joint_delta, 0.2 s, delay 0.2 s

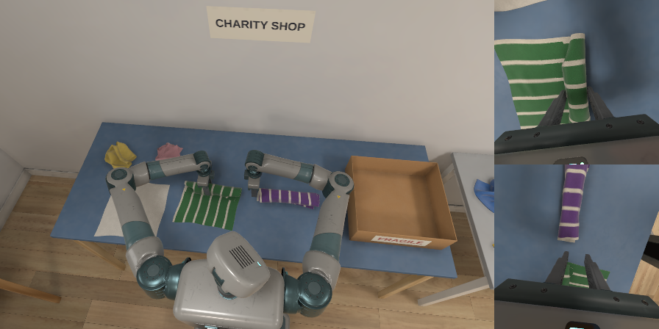R joints 82 19 -83 103 83 -96 -7, 560 -21 958, 0 0 -100, -100 0 0, 40. L joints 82 41 -99 101 81 -78 -28, 601 221 858, 0 0 -100, 100 1 0, 52. Torso joints 731. Base. Camera -100 -79 2245, 53 7 -85, 11 -99 -2

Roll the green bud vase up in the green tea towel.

L500500500500501499500491 B500500500
